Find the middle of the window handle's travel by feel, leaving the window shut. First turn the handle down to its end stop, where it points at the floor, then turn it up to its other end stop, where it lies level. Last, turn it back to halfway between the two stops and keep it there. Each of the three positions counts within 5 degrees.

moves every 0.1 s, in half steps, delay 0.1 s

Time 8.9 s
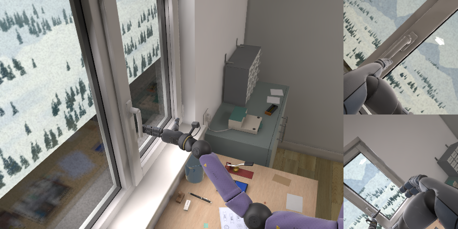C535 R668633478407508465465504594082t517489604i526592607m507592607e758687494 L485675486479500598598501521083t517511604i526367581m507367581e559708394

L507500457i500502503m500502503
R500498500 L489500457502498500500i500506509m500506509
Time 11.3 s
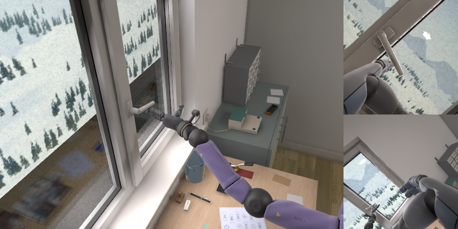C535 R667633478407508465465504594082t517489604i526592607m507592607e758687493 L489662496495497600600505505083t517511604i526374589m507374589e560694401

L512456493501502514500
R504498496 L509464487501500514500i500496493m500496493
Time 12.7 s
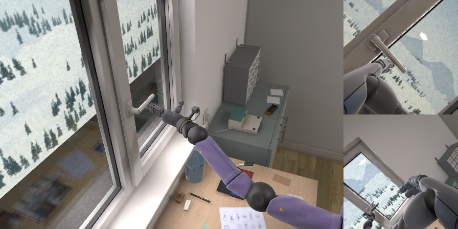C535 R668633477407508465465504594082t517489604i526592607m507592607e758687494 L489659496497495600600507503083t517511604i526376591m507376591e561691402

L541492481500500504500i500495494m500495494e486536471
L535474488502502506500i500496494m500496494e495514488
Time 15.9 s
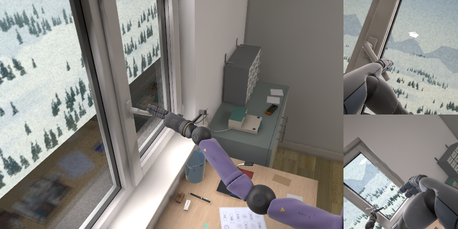C535 R668633478407507465465504594082t517489604i526592607m507592607e758687494 L489671496481534592592540504083t517511604i526372587m507372587e560692400

hold
L487524491497496490500i500498498m500498498
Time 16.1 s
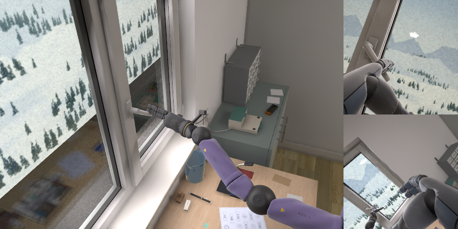C535 R668633478407507465465504594082t517489604i526592607m507592607e758687494 L488671496480534592591540505083t517511604i526374589m507374589e560692400

L487528489495494490500i500495494m500495494
L485528487495494490500i500495494m500495494
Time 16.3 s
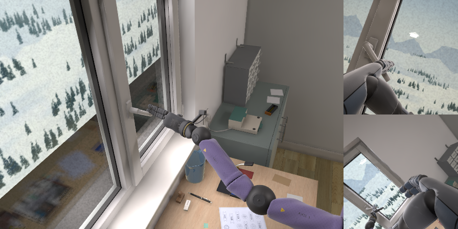C535 R668633478407507465465504594082t517489604i526592607m507592607e758687494 L488671496480535592591541505083t517511604i526373589m507373589e560692400

L485526485497494490500i500495493m500495493
Li500496493m500496493
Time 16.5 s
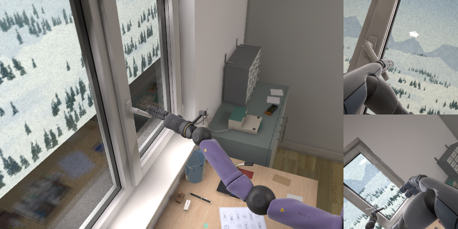C535 R669633478407507465465504594082t517489604i526592607m507592607e758688494 L488673496479537591591541504083t517511604i526371585m507371585e560692400

Li500496493m500496493
Li500496493m500496493
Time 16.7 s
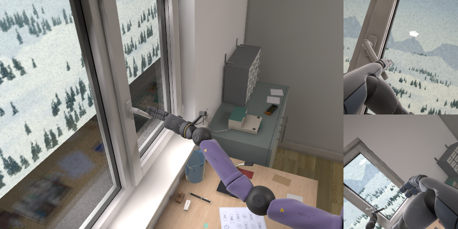C535 R669633478407507465465504594082t517489604i526592607m507592607e758687494 L488674496479538590591541504083t517511604i526369583m507369583e560693400

Li500496493m500496493
Li500499497m500499497
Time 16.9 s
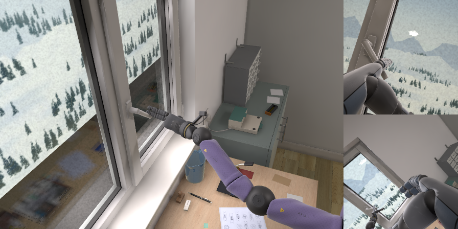C535 R669633478407507465465504594082t517489604i526592607m507592607e758687494 L488674496479538590591541504083t517511604i526368582m507368582e560693400

L489506483503496492500i500501501m500501501
L497498486i500503504m500503504
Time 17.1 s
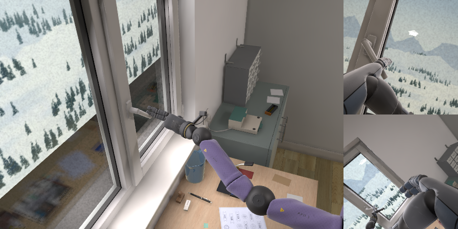C535 R669633478407507465465504594082t517489604i526592607m507592607e758687494 L489674496479538590591541503083t517511604i526368581m507368581e560693400

L505490492504498494500i500504506m500504506
L516484497504500496500i500505506m500505506e498496496
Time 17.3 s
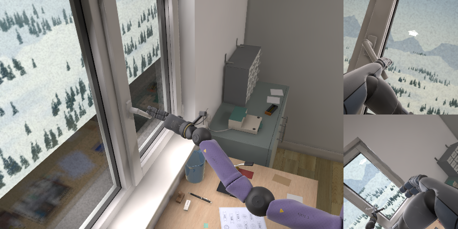C535 R668633478407508465465504594082t517489604i526592607m507592607e758687494 L489673496480538590591541503083t517511604i526370583m507370583e560693399

L530486494508500493500i500505506m500505506
L541488483513498491500i500500501m500500501
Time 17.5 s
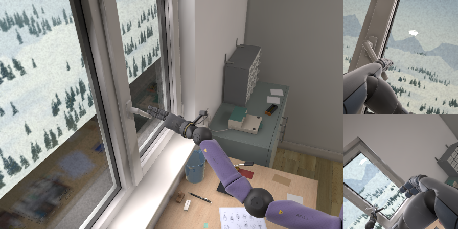C535 R668633478407508465465504594082t517489604i526592607m507592607e758687494 L490672496480538591592540503083t517511604i526372587m507372587e559693398

R502498498 L548492469515496489500i500497497m500497497
L555494456517494487500i500496496m500496496
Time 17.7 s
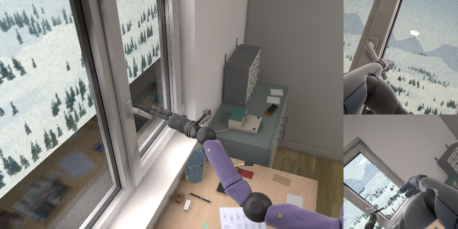C535 R668633478407508465465504594082t517489604i526592607m507592607e758687494 L494671494481534592593536506083t517511604i526374589m507374589e557696394

L557494446517494487500
L554494442517496489500i500499498m500499498
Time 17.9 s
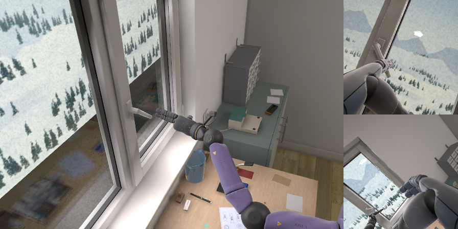C535 R668633478407508465465504594082t517489604i526592607m507592607e758687494 L500671490481529594594531510083t517511604i526371586m507371586e556701389

L548494445515496491500e491524449
R504498498 L541496451511498491500
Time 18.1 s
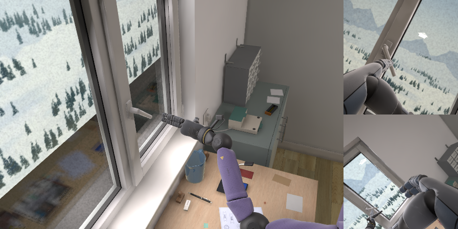C535 R668633478407508465465504594082t517489604i526592607m507592607e758687494 L505670484480524595596526514083t517511604i526371585m507371585e554706383

L531496460508498493500
L522498472506498496500
